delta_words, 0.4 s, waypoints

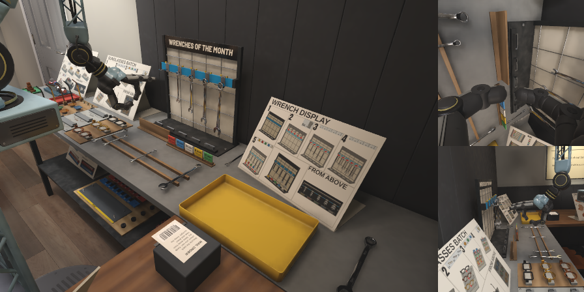R -353 401 1104, 50 78 36, 56 -62 55, 12, tips 0 -19 158, 30 125 157, 0 16 160, -30 124 157. Camera 1437, 1 48 88, 100 -3 0

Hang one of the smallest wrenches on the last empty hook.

R left 27 down 34 near 6 tipaway 1 cw 25 tipleft 12 open 1t500500500i500499501m500499500r500499501
